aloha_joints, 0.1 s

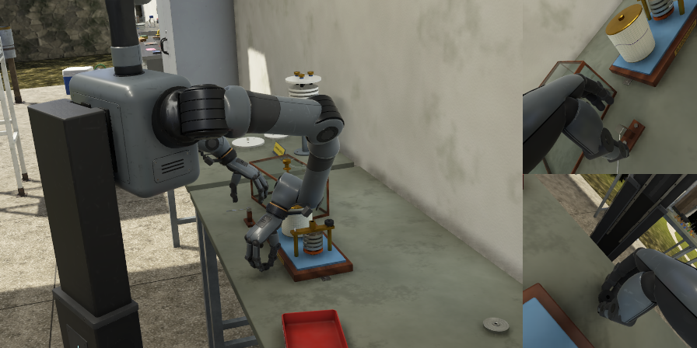R joints 77 28 -124 75 -42 58 41, 359 -59 30, -1 -1 -100, -99 17 1, 17, tips 17 27 123, 25 61 125, 6 60 125, -14 43 56. L joints 31 65 -57 102 76 -34 -16, 549 224 92, 0 -1 -100, -62 78 -1, 68, tips 17 -4 124, 27 -89 125, 6 -89 125, -16 -88 121. Torso joints 832. Base. Camera -629 -1216 837, 61 71 -34, 74 -67 -6
[0.550, 1.138, -1.001, 1.772, 1.319, -0.593, -0.288, 0.71, 0.017, -0.004, 0.124, 0.027, -0.089, 0.125, 0.006, -0.089, 0.125, -0.016, -0.088, 0.121, 1.351, 0.495, -2.173, 1.309, -0.725, 1.018, 0.722, 0.17, 0.017, 0.027, 0.123, 0.025, 0.061, 0.125, 0.006, 0.060, 0.125, -0.014, 0.043, 0.056, 0.832, 0.000, 0.000, 0.000]

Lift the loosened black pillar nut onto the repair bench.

[0.549, 1.139, -1.001, 1.772, 1.319, -0.593, -0.288, 0.71, 0.017, -0.004, 0.124, 0.027, -0.089, 0.125, 0.006, -0.089, 0.125, -0.016, -0.089, 0.121, 1.323, 0.485, -2.173, 1.283, -0.725, 1.001, 0.711, 0.02, 0.019, 0.047, 0.118, 0.024, 0.050, 0.121, 0.006, 0.051, 0.121, -0.013, 0.043, 0.056, 0.832, 0.000, 0.000, 0.000]
